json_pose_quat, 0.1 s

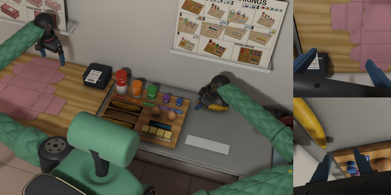R 740 -58 71, 6 42 -90, -98 -13 -12, 50. L 481 617 243, 0 0 -100, 0 100 0, 110. Camera -393 -442 1359, 58 35 -73, 52 -85 1
{"right": {"position": [0.740, -0.058, 0.071], "rotation": [0.185, -0.743, 0.633, 0.119], "gripper": 0.050}, "left": {"position": [0.481, 0.617, 0.243], "rotation": [0.001, 0.000, -1.000, -0.001], "gripper": 0.110}}

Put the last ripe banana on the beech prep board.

{"right": {"position": [0.777, -0.082, 0.064], "rotation": [0.157, -0.738, 0.643, 0.132]}}
